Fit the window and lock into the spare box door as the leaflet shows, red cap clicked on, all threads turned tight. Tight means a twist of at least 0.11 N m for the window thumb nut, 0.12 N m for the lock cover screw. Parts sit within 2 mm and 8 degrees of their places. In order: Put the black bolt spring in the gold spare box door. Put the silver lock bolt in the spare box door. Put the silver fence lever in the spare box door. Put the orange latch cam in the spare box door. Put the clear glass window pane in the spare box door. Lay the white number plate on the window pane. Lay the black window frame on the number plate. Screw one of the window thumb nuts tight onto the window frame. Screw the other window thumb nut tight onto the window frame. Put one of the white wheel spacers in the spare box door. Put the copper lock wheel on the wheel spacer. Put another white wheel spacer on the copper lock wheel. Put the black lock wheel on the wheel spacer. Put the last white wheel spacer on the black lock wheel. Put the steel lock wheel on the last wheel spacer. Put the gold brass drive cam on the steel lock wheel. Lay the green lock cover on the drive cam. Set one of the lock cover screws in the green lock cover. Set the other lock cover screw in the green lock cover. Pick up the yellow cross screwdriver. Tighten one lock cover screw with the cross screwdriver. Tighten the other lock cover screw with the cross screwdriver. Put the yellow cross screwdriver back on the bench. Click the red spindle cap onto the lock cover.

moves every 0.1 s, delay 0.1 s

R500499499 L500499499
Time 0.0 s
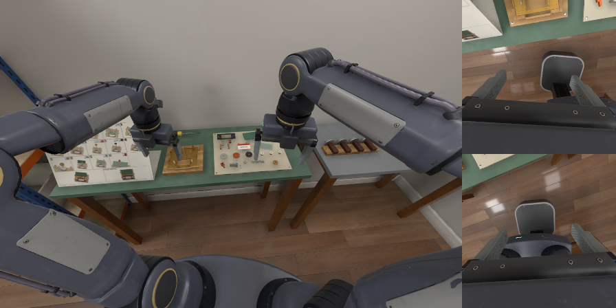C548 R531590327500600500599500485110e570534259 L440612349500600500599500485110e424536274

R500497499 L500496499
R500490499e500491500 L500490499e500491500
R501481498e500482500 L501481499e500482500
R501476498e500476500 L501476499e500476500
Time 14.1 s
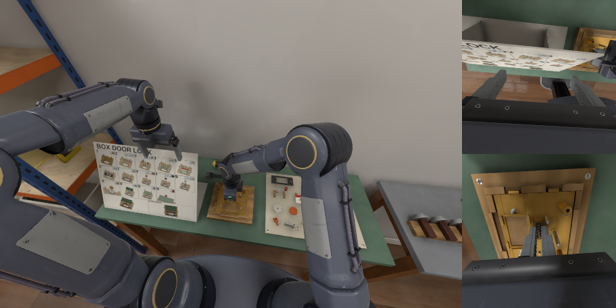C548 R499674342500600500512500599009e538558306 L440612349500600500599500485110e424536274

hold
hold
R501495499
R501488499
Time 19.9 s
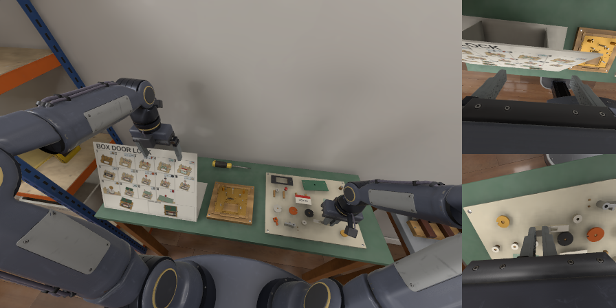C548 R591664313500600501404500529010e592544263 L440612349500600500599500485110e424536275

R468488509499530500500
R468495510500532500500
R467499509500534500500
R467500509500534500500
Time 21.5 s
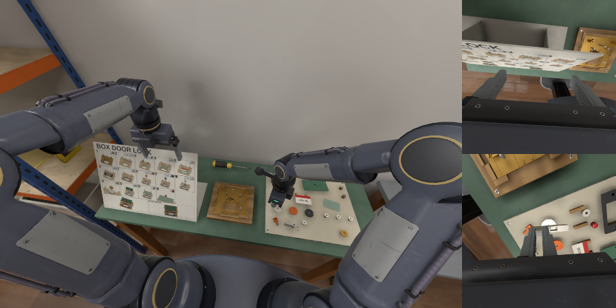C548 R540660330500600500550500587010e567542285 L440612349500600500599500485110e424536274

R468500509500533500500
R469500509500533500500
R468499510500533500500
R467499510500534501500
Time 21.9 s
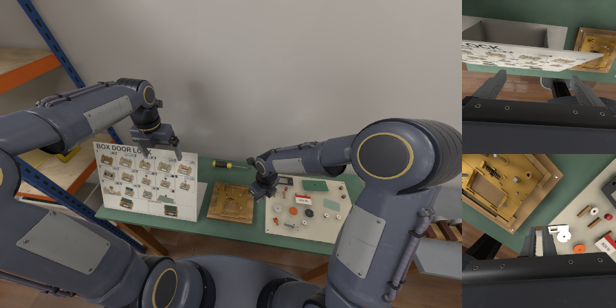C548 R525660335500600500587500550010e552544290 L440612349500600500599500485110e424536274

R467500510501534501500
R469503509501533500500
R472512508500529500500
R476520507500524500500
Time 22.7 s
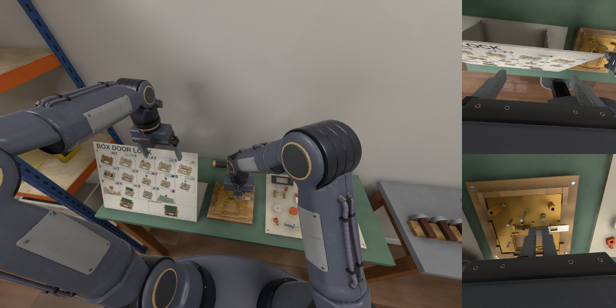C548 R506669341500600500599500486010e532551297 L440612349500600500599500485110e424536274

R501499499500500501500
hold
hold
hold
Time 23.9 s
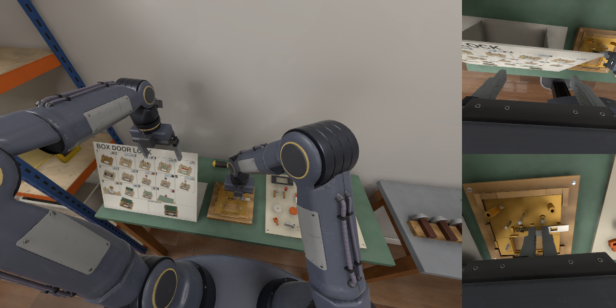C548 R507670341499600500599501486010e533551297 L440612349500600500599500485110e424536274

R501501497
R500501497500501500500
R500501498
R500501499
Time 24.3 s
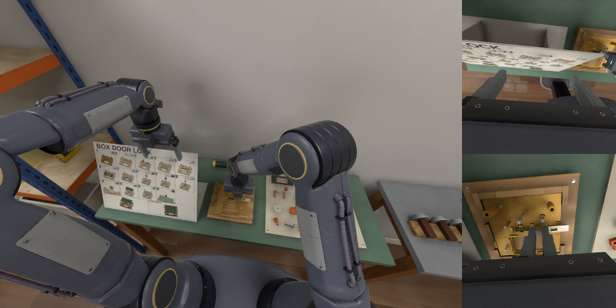C548 R506671340500600500599500485010e532552297 L440612349500600500599500485110e424536274

R499501499
hold
R499499500
R500499500
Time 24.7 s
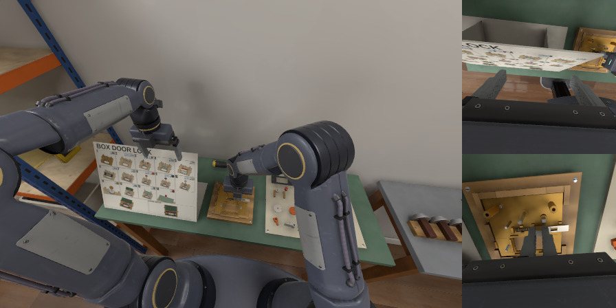C548 R506671341500600500599500485010e532552298 L440612349500600500599500485110e424536274

hold
R501500498
hold
R501500499
R501501500
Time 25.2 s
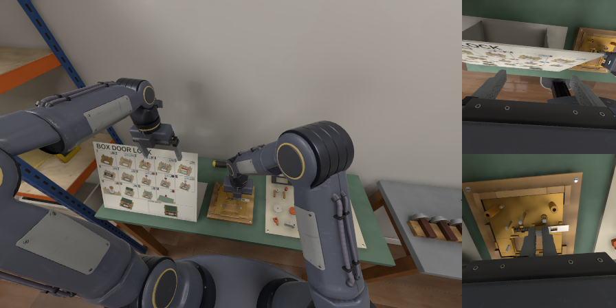C548 R506671340500600500599500485010e531552298 L440612349500600500599500485110e424536274

R501503500
R501505499
R501499499
hold
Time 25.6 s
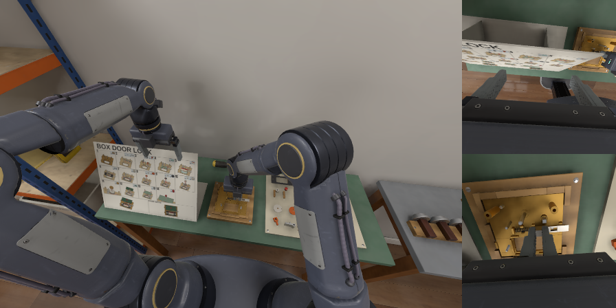C548 R506672341500600500599500485010e532552298 L440612349500600500599500485110e424536275

hold
hold
hold
hold
hold
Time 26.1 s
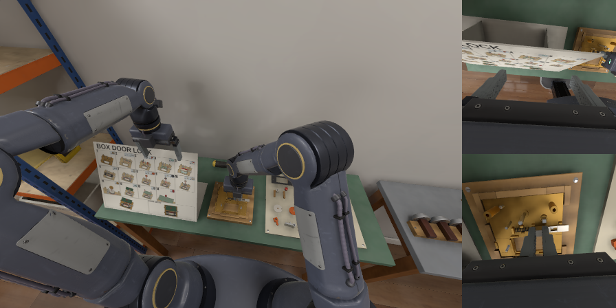C548 R506671341500600500599500485010e531552298 L440612349500600500599500485110e424536274

hold
hold
R501500499
hold
R501501499
hold
hold
R501502499
R501504499
R501505499
R501499499
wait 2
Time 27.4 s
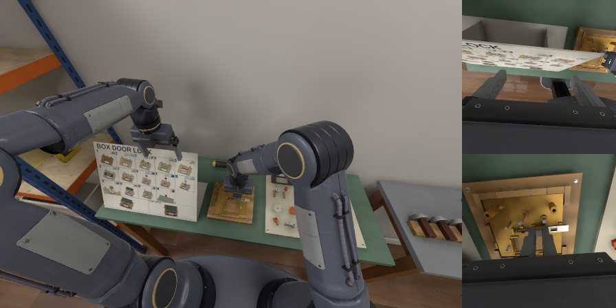C548 R506671341500600500599500485010e532552298 L440612349500600500599500485110e424536274

R500500498
hold
hold
hold
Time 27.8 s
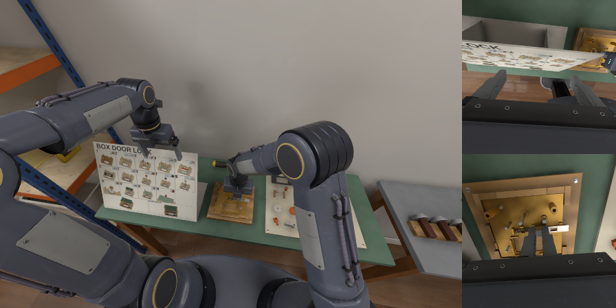C548 R506672341500600500599500485010e531552298 L440612349500600500599500485110e424536274

R501499499
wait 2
R501500499
hold
R501500500
R500500499
R500501498
R501503499
R501504499
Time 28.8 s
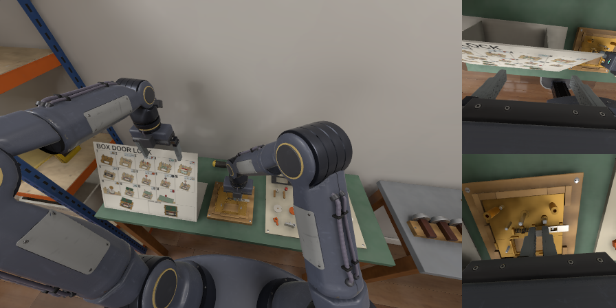C548 R506673341500600500599500485010e531553298 L440612349500600500599500485110e424536274

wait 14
R501501499500500500510
R501501499500500500506
hold
hold
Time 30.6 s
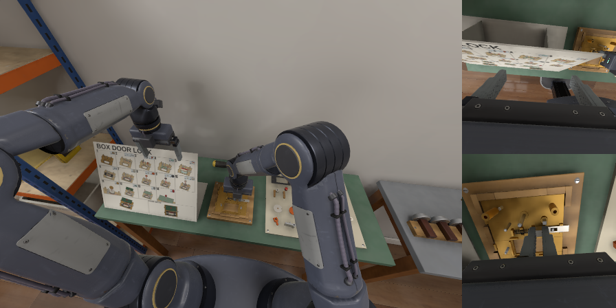C548 R506673341500600500599500485010e531553299 L440612349500600500599500485110e424536274

hold
R500500499
R501498499
R501490499
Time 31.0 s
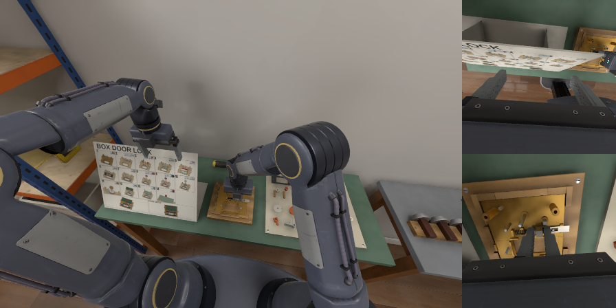C548 R506673341500600500599500485016e531553299 L440612349500600500599500485110e424536274

R502481498
R506473496500497500500
R513473493500491500507
R525483487500481500500
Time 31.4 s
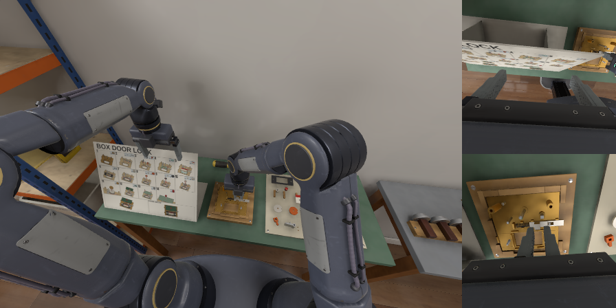C548 R508664340500600500600500490016e536548294 L440612349500600500599500485110e424536274

R537494482500473500500
R544498478500468500500
R545499477500467500500
R545499477500466500500
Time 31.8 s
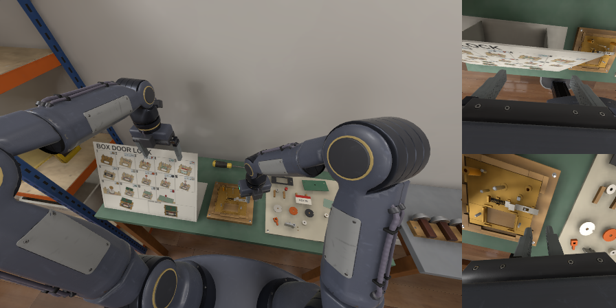C548 R524662332500600500595500531023e550543289 L440612349500600500599500485110e424536274

R547499477500465500500
R545499477500466500500
R546500476500466499500
R545499477500466499500
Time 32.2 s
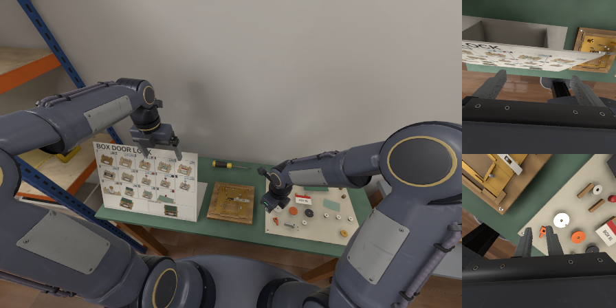C548 R540662323500600500573500568023e563541284 L440612349500600500599500485110e424536274

R545501478500466500500
R542508479499468500500
R536515481499473500500
R522519488500483499500
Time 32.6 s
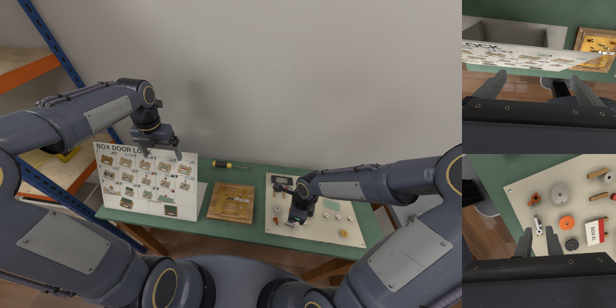C547 R559665314499600500531501595023e578541275 L440612349500600500599500485110e424536275

R509518495501493499500
R502511498500498500500
hold
hold
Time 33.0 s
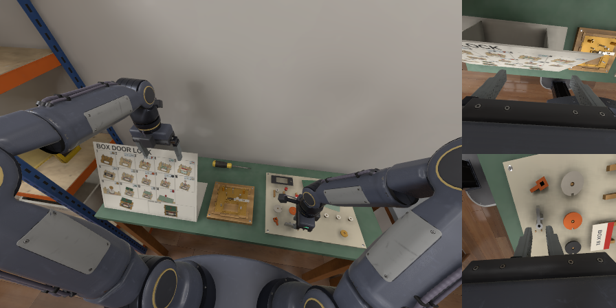C548 R562670313500600500525500597023e579543279 L440612349500600500599500485110e424536274

hold
R499507500500499499500
R498514500
R498516500
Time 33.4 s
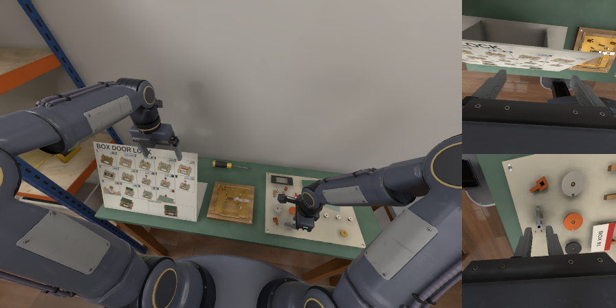C547 R562672313500600500524500597023e578543280 L440612349500600500599500485110e424536275

R499513500
R499508499
hold
hold
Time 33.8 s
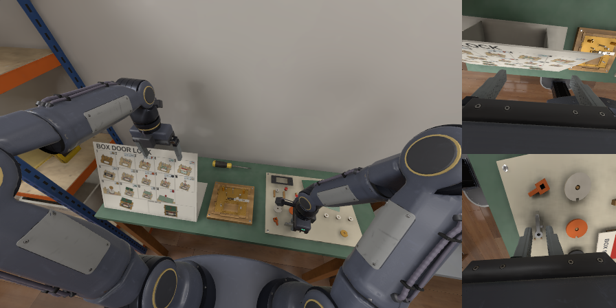C548 R561677313500600500524500597023e576546287 L440612349500600500599500485110e424536274

R501499499501500500483
hold
hold
hold
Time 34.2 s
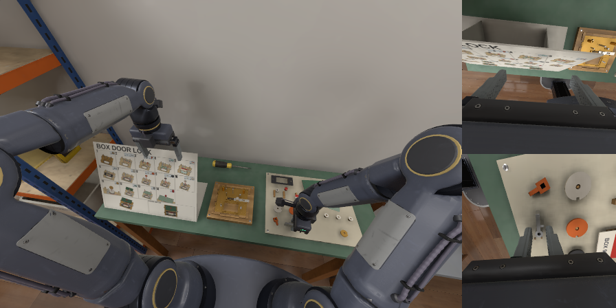C548 R561677313500600500524500597018e576546286 L440612349500600500599500485110e424536274

hold
hold
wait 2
R500492499
R499483500
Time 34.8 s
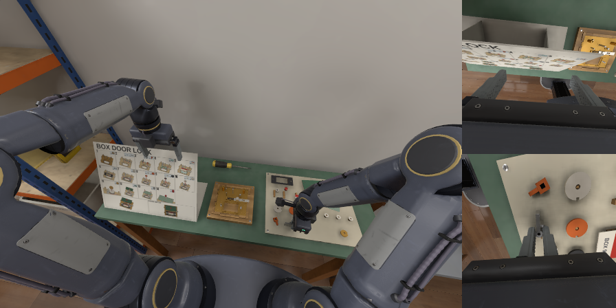C548 R561677313500600500524500597012e576545285 L440612349500600500599500485110e424536274

R498471500500502500500
R493463502500504500500
R481465508500512500500
R468473514499520500500
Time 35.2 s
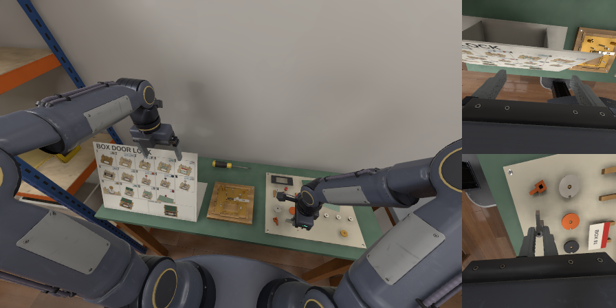C548 R559664314501600501528499596012e577540274 L440612349500600500599500485110e424536275

R458486520499526500500
R453495522500529501500
R451499523501531501500
R451499522501532500500
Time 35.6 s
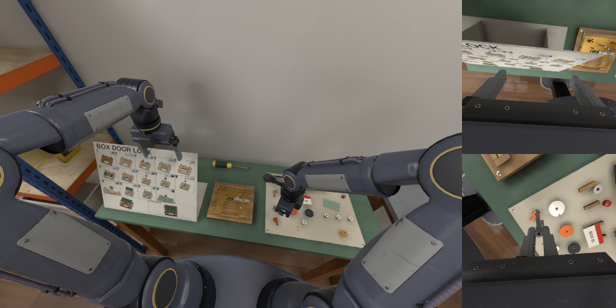C548 R545659321501600500557500582012e570540279 L440612349500600500599500485110e424536275

R450500523500532500500
R450500523500531501500
R451499523500531501500
R451499523501531500500
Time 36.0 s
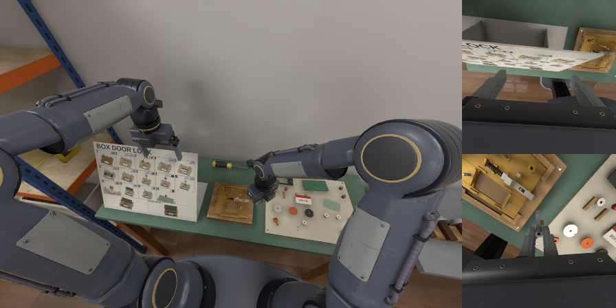C548 R522659332500600499589500545012e550544290 L440612349500600500599500485110e424536274

R451499523501531500500
R453500522501531500500
R457502520500528501500
R464506516500523501500
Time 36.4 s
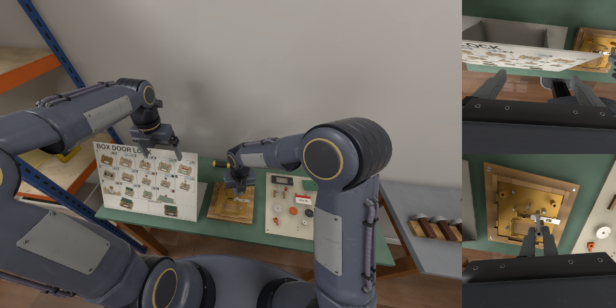C548 R502660342501600500600499502012e534549295 L440612349500600500599500485110e424536274

R478511510501515500500
R491514504501507500500
R498510501
hold
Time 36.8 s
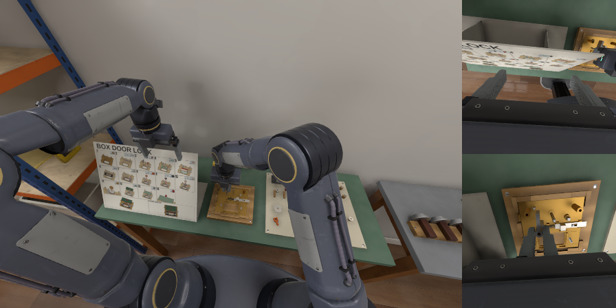C548 R494664346501600500599499484012e527554298 L441612349500600500599500485110e424536274

hold
hold
R501500498
R502500498500499500500
R502501498
